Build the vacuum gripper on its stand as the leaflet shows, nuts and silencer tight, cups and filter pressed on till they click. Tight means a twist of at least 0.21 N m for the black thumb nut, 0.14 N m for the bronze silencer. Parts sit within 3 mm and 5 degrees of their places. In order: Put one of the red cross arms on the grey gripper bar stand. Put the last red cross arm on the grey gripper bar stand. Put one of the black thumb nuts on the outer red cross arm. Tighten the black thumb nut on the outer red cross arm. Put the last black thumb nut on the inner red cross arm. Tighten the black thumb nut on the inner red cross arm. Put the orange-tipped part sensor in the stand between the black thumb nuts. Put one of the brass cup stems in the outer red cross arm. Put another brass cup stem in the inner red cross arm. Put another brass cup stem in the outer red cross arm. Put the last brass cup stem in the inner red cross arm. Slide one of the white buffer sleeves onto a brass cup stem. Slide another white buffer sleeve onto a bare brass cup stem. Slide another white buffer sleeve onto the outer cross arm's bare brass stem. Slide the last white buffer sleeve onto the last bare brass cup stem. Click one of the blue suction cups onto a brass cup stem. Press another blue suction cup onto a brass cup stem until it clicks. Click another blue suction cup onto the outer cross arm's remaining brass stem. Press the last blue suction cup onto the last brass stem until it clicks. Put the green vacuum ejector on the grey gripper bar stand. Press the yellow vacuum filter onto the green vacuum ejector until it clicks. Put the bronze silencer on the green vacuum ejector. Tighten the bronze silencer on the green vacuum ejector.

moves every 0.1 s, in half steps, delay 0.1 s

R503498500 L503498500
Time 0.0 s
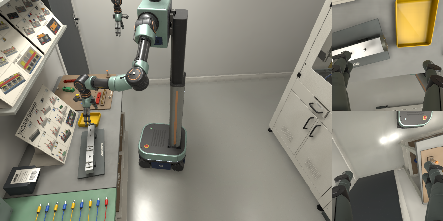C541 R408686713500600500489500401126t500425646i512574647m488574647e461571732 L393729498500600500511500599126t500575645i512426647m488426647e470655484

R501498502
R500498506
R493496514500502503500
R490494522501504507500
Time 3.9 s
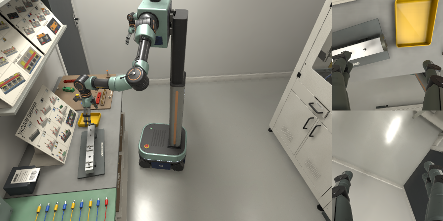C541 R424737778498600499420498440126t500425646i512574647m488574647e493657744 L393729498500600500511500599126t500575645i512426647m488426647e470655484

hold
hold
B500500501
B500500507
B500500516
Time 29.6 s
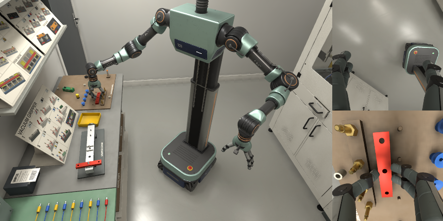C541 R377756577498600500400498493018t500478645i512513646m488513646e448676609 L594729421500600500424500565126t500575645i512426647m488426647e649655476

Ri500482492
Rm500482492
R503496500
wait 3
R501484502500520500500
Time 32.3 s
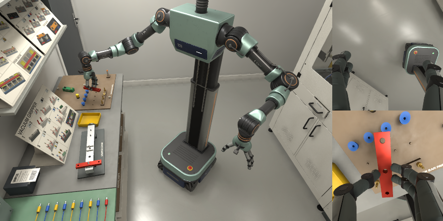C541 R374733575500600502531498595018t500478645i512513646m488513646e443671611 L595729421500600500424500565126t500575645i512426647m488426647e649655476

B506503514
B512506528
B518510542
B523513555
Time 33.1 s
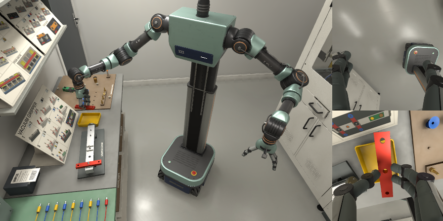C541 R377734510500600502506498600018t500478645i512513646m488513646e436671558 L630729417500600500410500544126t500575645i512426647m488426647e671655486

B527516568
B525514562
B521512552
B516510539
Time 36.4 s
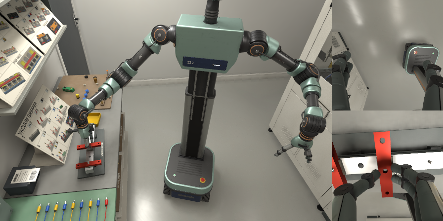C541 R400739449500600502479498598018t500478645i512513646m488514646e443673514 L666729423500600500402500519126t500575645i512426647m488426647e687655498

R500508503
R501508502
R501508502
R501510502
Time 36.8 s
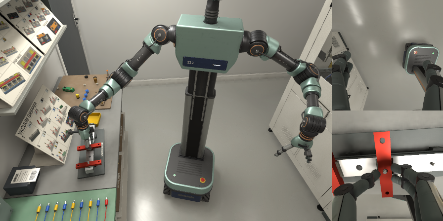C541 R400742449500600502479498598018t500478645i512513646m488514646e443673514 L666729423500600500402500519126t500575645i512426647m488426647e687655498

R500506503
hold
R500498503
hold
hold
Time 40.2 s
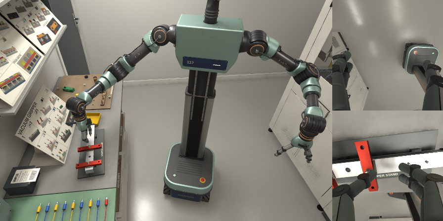C541 R395735459500600502484498599040t500471645i512528646m488528646e437669525 L666729423500600500402500519126t500575645i512426647m488426647e687655498

B496492484
B493486471
R495502507500500500500 B490481460
B486476450
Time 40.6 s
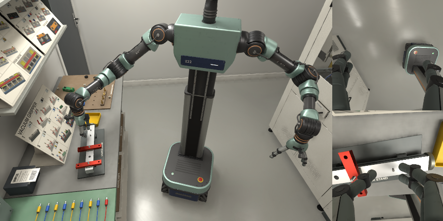C541 R386734475500600503492497600040t500471645i512528646m488528646e432669538 L653730418500600500404499527126t500575645i512426647m488426647e679654492

B483472441
R498498504 B481469433
B480467426
B479465423
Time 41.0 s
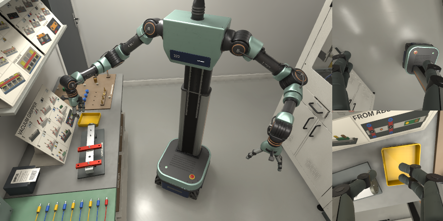C541 R365735520500600503511497599040t500471645i512528646m488528646e423669573 L617729414500600500411500545126t500575645i512426647m488426647e657654481

B477463420
B478464422
B478465423
B480467427
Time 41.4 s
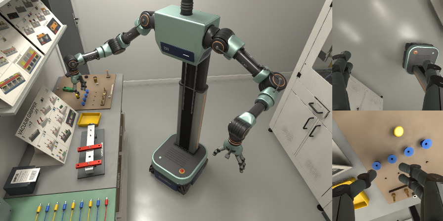C541 R353735587501600502537497593040t500471645i512528646m488528646e422669617 L567729419500600500425500567126t500575645i512426647m488426647e628655473

B481468430
B483472439
B486476448
B488480456
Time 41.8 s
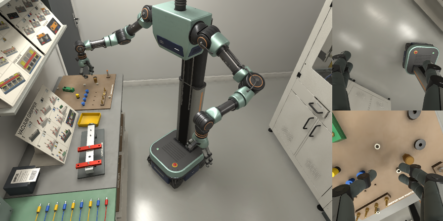C541 R355735632502600502552497585040t500471645i512528646m488528646e429669651 L536729429500600500438500579126t500575645i512426647m488426647e604655472

B492485467
B495491481
B498496492
hold
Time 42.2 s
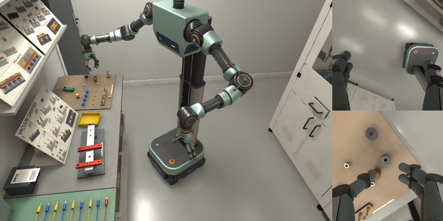C541 R357735645502600502557498582040t500471645i512528646m488528646e433669663 L528729433500600500442500582126t500575645i512426647m488426647e595655473

hold
hold
hold
hold
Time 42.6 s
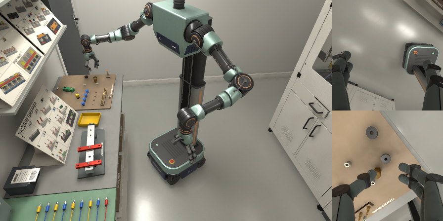C541 R357735644502600502557497582040t500471645i512528646m488528646e432669663 L528729432500600500442500582126t500575645i512426647m488426647e595655472

hold
hold
hold
hold
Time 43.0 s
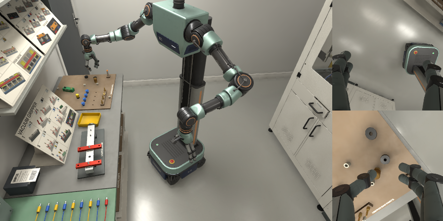C541 R357735644502600502557497582040t500471645i512528646m488528646e432669663 L528729432500600500442500582126t500575645i512426647m488426647e595655472

R500528497
R499558496
R500570494
R499564496
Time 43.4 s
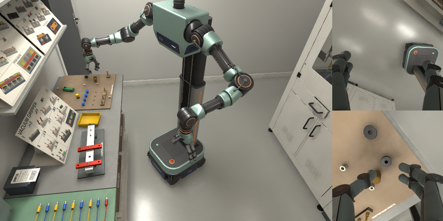C541 R356747643502600502557497582040t500471645i512528646m488528646e432672658 L528729432500600500442500582126t500575645i512426647m488426647e595655472

R500540497
R503512500
hold
hold
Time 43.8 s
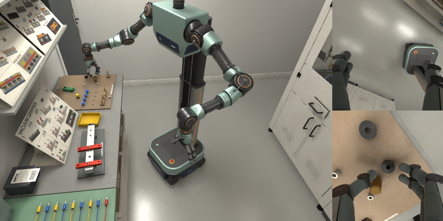C541 R356750643502600502557497582040t500471645i512528646m488528646e432674655 L528729432500600500442500582126t500575645i512426647m488426647e595655472

hold
hold
R498520501
R498538504t500504500i500496500m500496500
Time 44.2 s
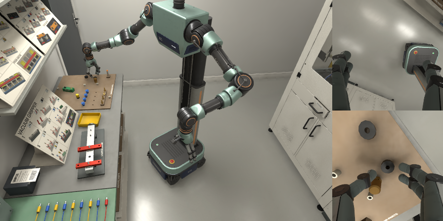C541 R356753643502600502557497582040t500471645i512528646m488528646e431674654 L528729432500600500442500582126t500575645i512426647m488426647e595655472

R500532503t500512500i500489500m500488500
R501516502i500489500
Rt500505500i500496500m500496500
Rt500506497i500495498m500495498
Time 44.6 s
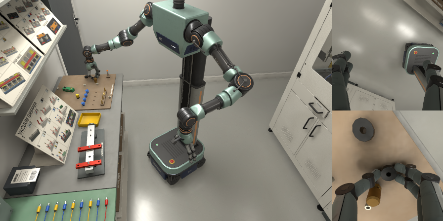C541 R356756643502600502557497582023t500479646i512520647m488520647e430674651 L528729432500600500442500582126t500575645i512426647m488426647e595655472

Rt500515493i500490496m500488495
Rt500523489i500483493m500481493
Rt500516493i500488496m500486495
Rt500514495i500489497
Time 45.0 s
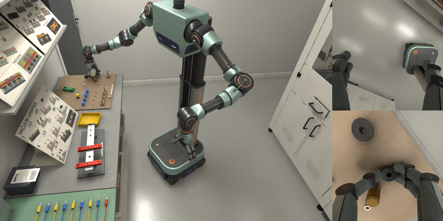C541 R356757643502600502557497582019t500482644i512518645m488519646e430674651 L528729432500600500442500582126t500575645i512426647m488426647e595655472

Ri500490497
hold
R503496500500496500500
R503484500500478500500
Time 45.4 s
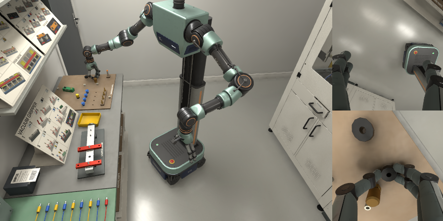C541 R356756643502600502554497584020t500482644i512518646m488519646e431674651 L528729432500600500442500582126t500575645i512426647m488426647e595655472

R501470502500456500500
R501462502500434500500
R503462500500422500500
R501462502500416500500t500516493i500489496m500486495
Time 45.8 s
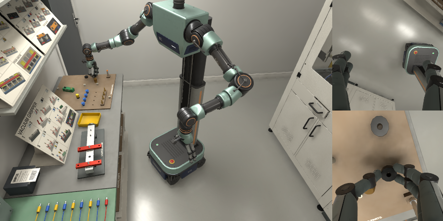C541 R356749643500600503507497600020t500482644i512518646m488519646e432674655 L528729432500600500442500582126t500575645i512426647m488426647e595655472

R501464502500414500500t500518492i500487495m500484494
R503464500500414500500t500520491i500485494m500482493
R501464502500414500500t500521490m500481493
R501464502499414498500
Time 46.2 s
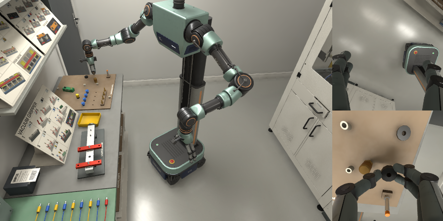C541 R356742643498600503453496588019t500482644i512517645m488519646e434672660 L528729432500600500442500582126t500575645i512426647m488426647e595655472

R501464502499416498500
R503464500499416498500
R501466502500424500500
R501478502500454500500
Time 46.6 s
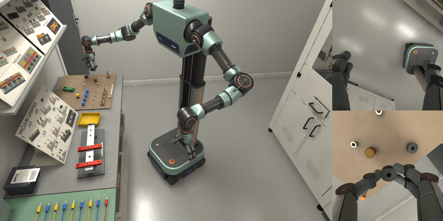C541 R356734643497600502409497542019t500482644i512517645m488519646e434669664 L528729432500600500442500582126t500575645i512426647m488426647e595655472

R503492503500482500500
Rt500518493i500487496m500483494
Rt500514495i500490497m500486495
hold
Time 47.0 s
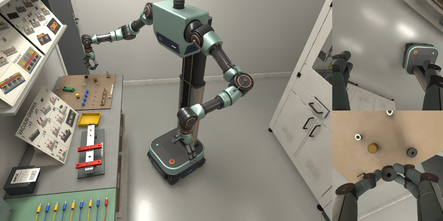C541 R356734643497600501408497538019t500482644i512517646m488519646e434669665 L528729432500600500442500582126t500575645i512426647m488426647e595655472

B502502505
R503498500 B504506515
B508511526
B511516536
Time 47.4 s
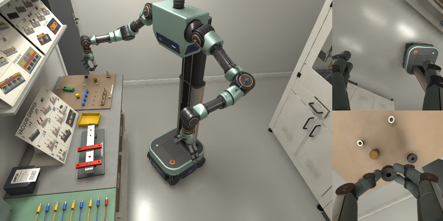C541 R353734630497600501406497533020t500482645i512517646m488519646e431669658 L537728429500600500438500578126t500575645i512426647m488426647e600655472

B513521545
B515525554
B518528563
B520531569
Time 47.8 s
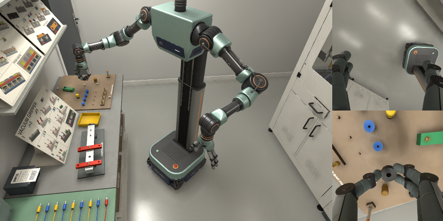C541 R350734586497600501402497517019t500482645i512517646m488519646e422669630 L565729418500600500426500567126t500575645i512426647m488426647e618655472

B521533575
B521535579
B522536581
B522537582
